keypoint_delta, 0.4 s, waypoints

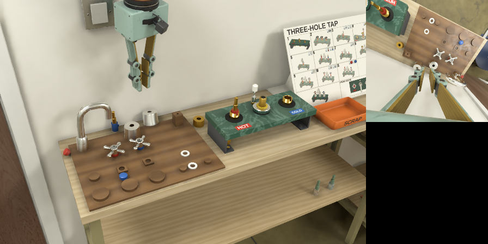R -120 523 958, -7 99 11, -75 2 -66, 18. Camera 720, 0 57 82, 100 -1 0

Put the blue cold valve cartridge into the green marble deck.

R422514489504494520490493544
